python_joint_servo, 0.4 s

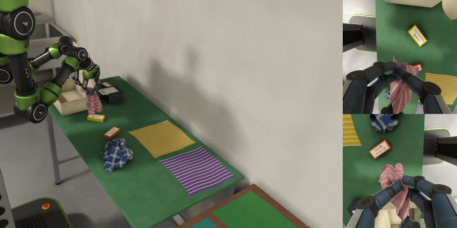R joints -29 -3 125 -15 -84 -154, 438 -45 282, -1 7 -100, -100 -1 1, 0, tips 0 -4 145, 12 12 144, -12 7 149. L joints -26 -5 126 -14 -84 -155, 437 63 282, 0 -7 -100, 100 1 0, 0, tips 0 0 144, 12 -14 144, -12 -9 148. Torso joints 842. Base. Camera -141 -1433 1071, 54 66 -52, 80 -59 9
right.servo_j([-0.506, -0.053, 2.176, -0.260, -1.474, -2.682])
right.gripper.move(0.000)
right.move_thumb(0.000, -0.004, 0.145)
right.move_index(0.012, 0.012, 0.144)
right.move_middle(-0.012, 0.007, 0.149)
left.servo_j([-0.462, -0.081, 2.205, -0.246, -1.462, -2.704])
left.gripper.move(0.000)
left.move_thumb(0.000, 0.000, 0.144)
left.move_index(0.012, -0.014, 0.144)
left.move_middle(-0.012, -0.009, 0.148)
torso.move(0.842)
base.move(0.000, 0.000, 0.000)

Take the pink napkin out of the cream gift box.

right.move_thumb(0.000, 0.009, 0.139)
right.move_index(0.012, 0.011, 0.143)
right.move_middle(-0.012, -0.010, 0.141)
left.move_thumb(0.000, -0.012, 0.138)
left.move_index(0.012, -0.012, 0.143)
left.move_middle(-0.012, 0.006, 0.141)
base.move(0.001, -0.124, 0.000)
